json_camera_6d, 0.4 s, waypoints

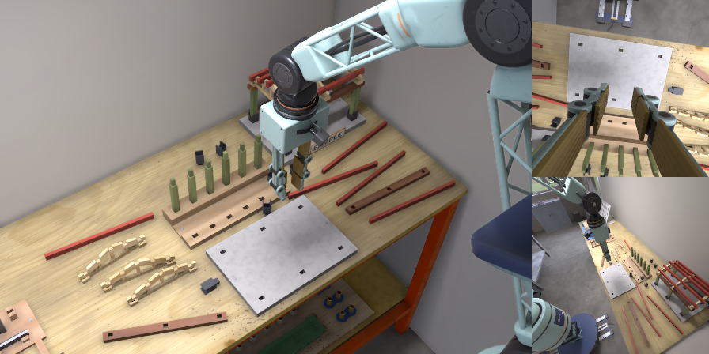R 53 16 1452, -3 66 75, -80 43 -41, 38. Base. Camera 1379, 3 -66 -75
{"arm": {"position": [0.053, 0.016, 1.452], "rotation": [0.598, 0.609, -0.521, -0.801, 0.433, -0.412], "gripper": 0.038}, "base": [0.000, 0.000, 0.000]}

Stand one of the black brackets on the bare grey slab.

{"arm": {"position": [0.052, 0.052, 1.492], "rotation": [0.598, 0.610, -0.520, -0.801, 0.433, -0.412], "gripper": 0.038}, "base": [0.000, 0.000, 0.000]}
